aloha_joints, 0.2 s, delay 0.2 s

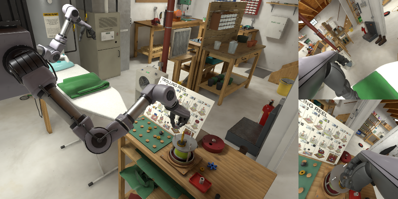R joints 19 44 98 31 -81 22, 543 -530 223, 0 0 -100, 95 -32 0, 17, tips 15 29 125, 22 59 125, 5 62 126, -12 43 56, -28 40 51. L joints 53 27 97 28 -112 3, 593 425 416, 0 0 -100, -100 0 0, 96, tips 15 12 123, 26 -105 124, 5 -106 125, -16 -106 122, -40 -102 103. Torso joints 804. Base. Camera -110 -966 805, 61 60 -51, 73 -68 7
[0.923, 0.473, 1.689, 0.492, -1.953, 0.058, 1.00, 0.015, 0.012, 0.123, 0.026, -0.105, 0.124, 0.005, -0.106, 0.125, -0.016, -0.106, 0.122, -0.040, -0.102, 0.103, 0.334, 0.762, 1.714, 0.547, -1.414, 0.393, 0.18, 0.015, 0.029, 0.125, 0.022, 0.059, 0.125, 0.005, 0.062, 0.126, -0.012, 0.043, 0.056, -0.028, 0.040, 0.051, 0.804, 0.000, 0.000, 0.000]

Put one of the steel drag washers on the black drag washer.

[0.924, 0.473, 1.688, 0.492, -1.953, 0.057, 1.00, 0.015, 0.012, 0.123, 0.026, -0.105, 0.124, 0.005, -0.106, 0.125, -0.016, -0.106, 0.122, -0.040, -0.102, 0.103, 0.456, 0.696, 1.604, 0.337, -1.521, 0.563, 0.03, 0.016, 0.042, 0.121, 0.022, 0.054, 0.124, 0.005, 0.055, 0.123, -0.012, 0.043, 0.056, -0.027, 0.040, 0.051, 0.804, 0.000, 0.000, 0.000]
